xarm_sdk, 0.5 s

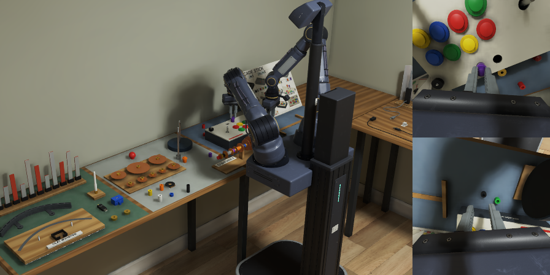R 358 -191 122, 0 0 -100, -26 97 0, 29. L 567 -126 98, 0 1 -100, 50 87 1, 13. Base. Camera -1454 1953 1372, 66 -61 -44, -68 -73 0
right.set_servo_cartesian([358.3, -190.5, 122.5, -179.9, 0.2, -164.8])
right.set_gripper_position(224)
left.set_servo_cartesian([567.2, -126.0, 97.9, 179.7, -0.1, 150.0])
left.set_gripper_position(98)
base.move(0.0, 0.0, 0.0)

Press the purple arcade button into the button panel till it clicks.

right.set_servo_cartesian([358.3, -190.4, 122.4, -179.8, 0.2, -164.8])
left.set_servo_cartesian([567.2, -125.9, 73.5, 179.8, -0.1, 150.0])
left.set_gripper_position(70)
